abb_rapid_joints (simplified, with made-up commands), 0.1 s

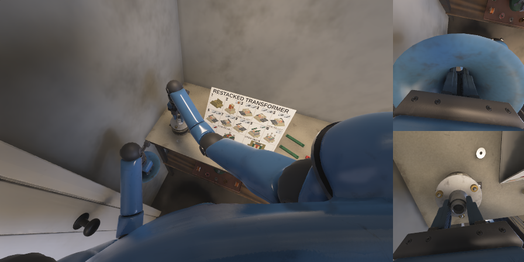R joints -13 39 65 0 -104 -127, 638 -83 106, 0 0 -100, -64 -77 0, 35. L joints -12 -3 116 0 -113 151, 400 146 53, 0 0 -100, -65 -76 0, 13. Torso joints 706. Base. Head -17 57. Camera 97 -21 798, 52 -16 -84, -30 -96 0
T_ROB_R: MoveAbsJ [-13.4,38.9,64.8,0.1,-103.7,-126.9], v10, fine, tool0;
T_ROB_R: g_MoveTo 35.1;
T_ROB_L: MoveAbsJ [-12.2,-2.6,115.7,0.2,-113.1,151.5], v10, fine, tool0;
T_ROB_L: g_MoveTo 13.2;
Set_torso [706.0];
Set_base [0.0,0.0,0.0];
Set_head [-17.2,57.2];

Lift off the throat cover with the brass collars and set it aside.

T_ROB_R: MoveAbsJ [-13.4,39.0,66.9,0.0,-106.0,-126.8], v100, fine, tool0;
T_ROB_R: g_MoveTo 25.5;
T_ROB_L: MoveAbsJ [-12.3,-2.6,115.8,0.2,-113.2,151.5], v10, fine, tool0;
T_ROB_L: g_MoveTo 18.2;
